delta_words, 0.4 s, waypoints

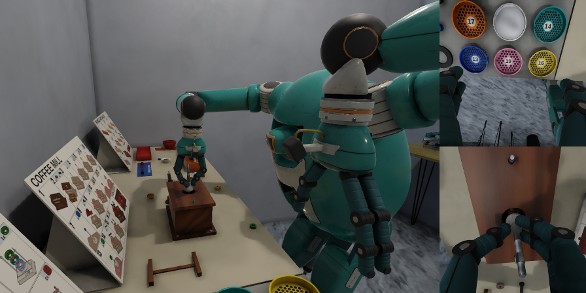R -90 304 770, -5 100 2, -96 -4 -29, 5, tips 0 -10 146, 12 11 146, -12 13 147. L 156 191 320, 0 100 -1, -29 0 96, 126, tips 0 75 145, 12 -74 147, -12 -74 147. Base. Camera 442, 0 24 97, 100 -2 0

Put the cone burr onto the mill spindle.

R down 18 tipaway 0 close 5t500505498i500497499m500494498 L left 1 tipaway 0 B500500500
